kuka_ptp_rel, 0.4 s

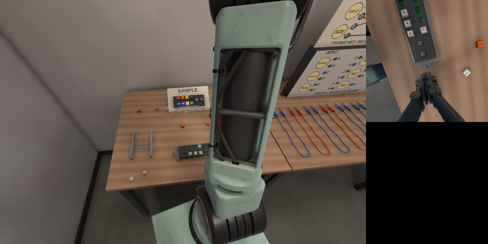R joints 6 18 -35 137 22 29 -135, 287 -198 72, 1 0 -100, 97 -23 1, 0. Torso joints 313. Base. Camera -7 109 665, 61 -22 -77, -34 -94 0

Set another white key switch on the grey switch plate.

PTP_REL {A1 -0.12, A2 0.05, A3 -0.01, A4 -0.03, A5 -0.04, A6 0.00, A7 0.15}
SET_base({forward -19.4, left -43.6, turn_left 0.00})
